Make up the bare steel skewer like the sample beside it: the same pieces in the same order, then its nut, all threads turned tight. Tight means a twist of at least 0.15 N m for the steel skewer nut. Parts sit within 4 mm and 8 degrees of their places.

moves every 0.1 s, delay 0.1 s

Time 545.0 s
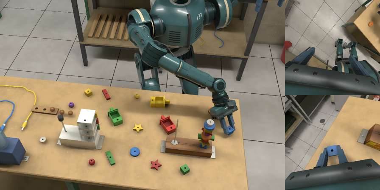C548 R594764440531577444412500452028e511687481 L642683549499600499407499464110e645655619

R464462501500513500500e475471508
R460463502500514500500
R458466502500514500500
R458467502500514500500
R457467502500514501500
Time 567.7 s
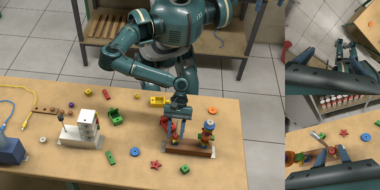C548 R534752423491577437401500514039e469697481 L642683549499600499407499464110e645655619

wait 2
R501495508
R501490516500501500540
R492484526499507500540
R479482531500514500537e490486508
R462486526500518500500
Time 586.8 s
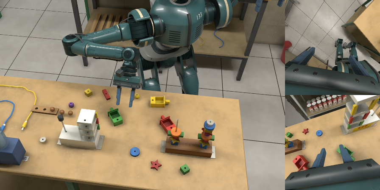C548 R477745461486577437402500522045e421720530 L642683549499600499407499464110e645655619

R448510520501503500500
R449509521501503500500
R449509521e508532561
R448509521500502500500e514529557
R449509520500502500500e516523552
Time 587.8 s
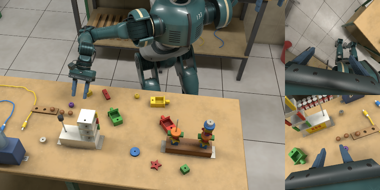C548 R426756481482577439404500529045e431745582 L642683549499600499407499464110e645655619

R475516506500501500500e499471522
R481516504500501500500e495459520
R488516501e497473511
R494512499500501500500e499491504
R497506500e500498501
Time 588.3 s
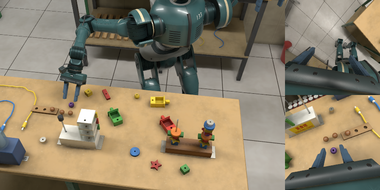C548 R417764482481577439405500530045e430734590 L642683549499600499407499464110e645655619

hold
R501500500
hold
R501505498
R502512497e498496498
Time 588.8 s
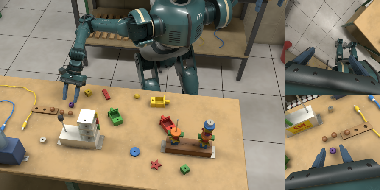C548 R417765482480577439405500531045e430733590 L642683549499600499407499464110e645655619

R501517496e497491500
R500518497500500500476e496486499
R500513498e496486498
R500507499e497489500
R500503500e498493499
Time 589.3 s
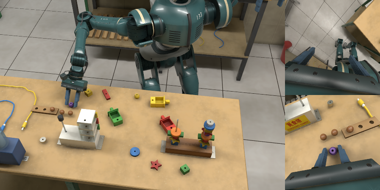C548 R417772481480577439405500531026e428728589 L642683549499600499407499464110e645655619

hold
hold
hold
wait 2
R501493500
R503484499
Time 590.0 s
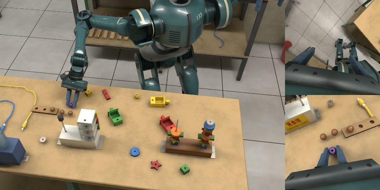C548 R417772481480577439405500531024e428726589 L642683549499600499407499464110e645655619

R514474494500499500500
R526470489500498500500
R537470485
R543474482500498500500e487497471
R546477481500498500500e486498464
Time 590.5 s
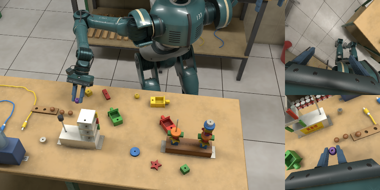C548 R431757475481577439404500529024e424723581 L642683549499600499407499464110e645655619

R547480481500498500500e486497459
R549481480500498500500
R549482480500498500500
R549483480500498500500
R549483481500497500500
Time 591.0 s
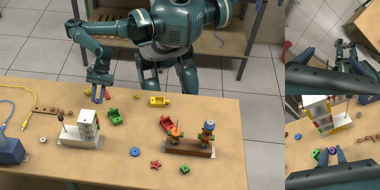C548 R456747465483577438403499526024e418719555 L642683549499600499407499464110e645655619

R549483481
R548483481499498500500
R549483480499498500500
R549483480500498500500
R549483480500498499500
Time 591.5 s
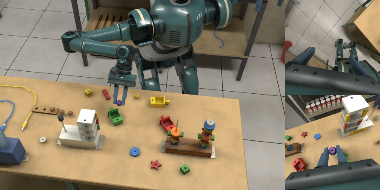C548 R479739456485577437403499522024e421714528 L642683549500600499407499464110e645655619

R549483481500497499500
R550483481e536484449
R549483481500498500500
R549482481499498500500
R549483481500497500500
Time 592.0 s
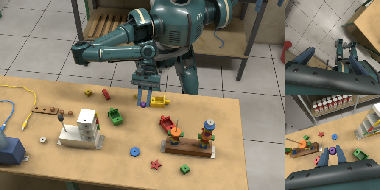C548 R507730445488577437402500519024e443705495 L642683549500600499407499464110e645655619

R549483480
R548483480500498500500
R545484480499498500500
R540485480499498500500e538487484
R529489482499498500500e529489490
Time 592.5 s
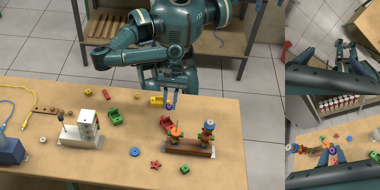C548 R530721435490577437401499515024e465698482 L642683549500600499407499464110e645655619

R518493486
R508497492
hold
hold
hold
R499501493502500499500
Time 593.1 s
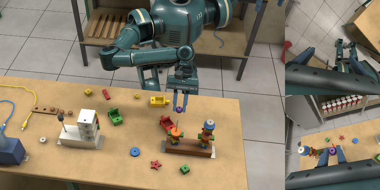C548 R535719431491577436401499514024e470697480 L642683549499600499407499464110e645655619

R497501485504500499500
R497501482505500499500
R497501484505500499500
R498501489504500500500
R499502494503500500500
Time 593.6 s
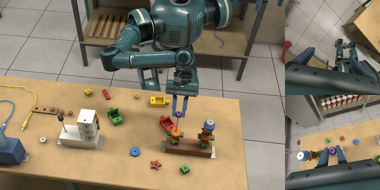C548 R534719424492581441401500514024e472697480 L642683549499600499407499464110e645655619

R500503498
R500504500
R499506500
R499508499
R500509498
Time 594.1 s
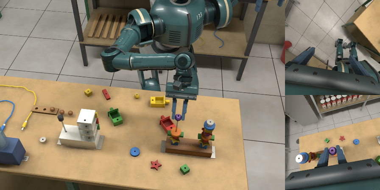C548 R534722423492582444401500514024e472698479 L642683549499600499407499464110e645655619

R500510498499500500500
R500511500495500500500
R500515502491500501500
R500524503493500501500
R500531501
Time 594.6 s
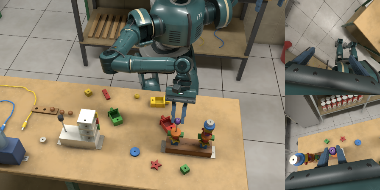C548 R534728423491577437401500514024e469702480 L642683549499600499407499464110e645655619

R500531500
R500526500
R500516501
R500506500500500500515
R500501500
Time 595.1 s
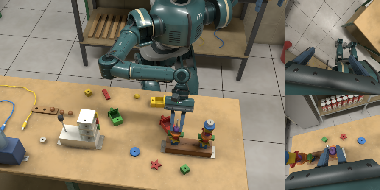C548 R534741423491577436401500514024e468707479 L642683549499600499407499464110e645655619

hold
hold
hold
hold
R501495507
R501491516500499500527
